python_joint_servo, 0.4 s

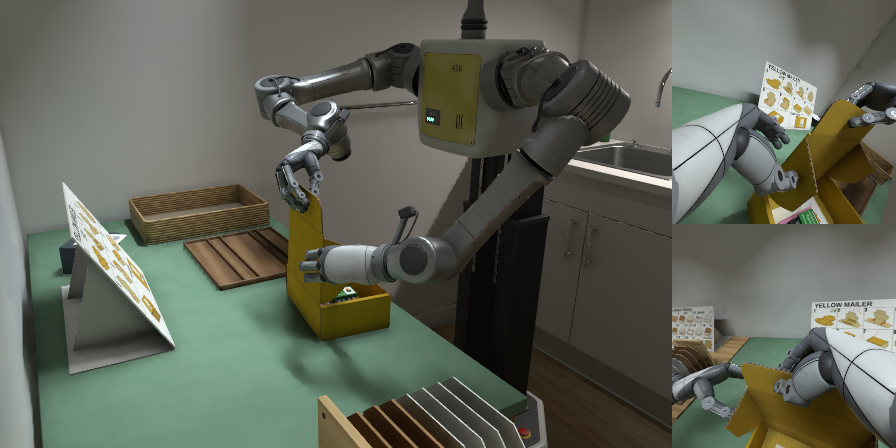R joints 74 33 -86 115 16 -59 137, 598 150 1070, 7 67 -74, 100 -5 6, 0, tips 17 42 133, 23 56 134, 5 54 134, -11 53 131. L joints 69 72 -117 97 51 39 91, 604 252 979, -19 -88 -43, -97 24 -6, 44, tips 14 -22 133, 25 -82 135, 7 -83 135, -12 -83 131. Torso joints 801. Base. Camera 1070 1127 1396, -46 -83 -33, -88 48 0
right.servo_j([1.286, 0.571, -1.508, 2.000, 0.272, -1.035, 2.386])
right.gripper.move(0.000)
right.move_thumb(0.017, 0.042, 0.133)
right.move_index(0.023, 0.056, 0.134)
right.move_middle(0.005, 0.054, 0.134)
right.move_ring(-0.011, 0.053, 0.131)
left.servo_j([1.201, 1.252, -2.034, 1.695, 0.883, 0.684, 1.597])
left.gripper.move(0.044)
left.move_thumb(0.014, -0.022, 0.133)
left.move_index(0.025, -0.082, 0.135)
left.move_middle(0.007, -0.083, 0.135)
left.move_ring(-0.012, -0.083, 0.131)
torso.move(0.801)
base.move(0.000, 0.000, 0.000)

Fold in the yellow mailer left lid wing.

right.servo_j([1.281, 0.565, -1.514, 1.989, 0.272, -1.032, 2.385])
right.move_thumb(0.017, 0.079, 0.114)
right.move_index(0.020, 0.036, 0.123)
right.move_middle(0.005, 0.042, 0.128)
right.move_ring(-0.011, 0.047, 0.128)
left.servo_j([1.183, 1.252, -1.988, 1.771, 0.931, 0.611, 1.533])
left.gripper.move(0.051)
left.move_thumb(0.013, -0.016, 0.134)
left.move_middle(0.007, -0.082, 0.135)
